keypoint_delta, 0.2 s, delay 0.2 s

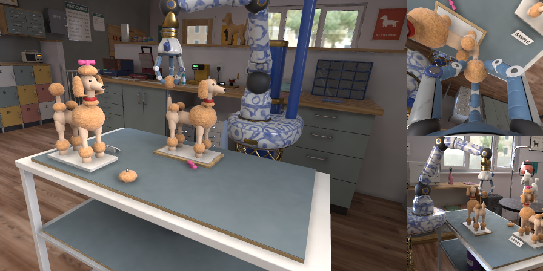R -123 88 928, 0 100 -1, -87 1 49, 39, tips 0 -26 146, 24 14 146, -25 14 147. Base. Camera 385, 2 31 95, 100 -5 0

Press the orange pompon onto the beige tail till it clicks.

R498500505486501508512500493t500506498i492496497m507494497
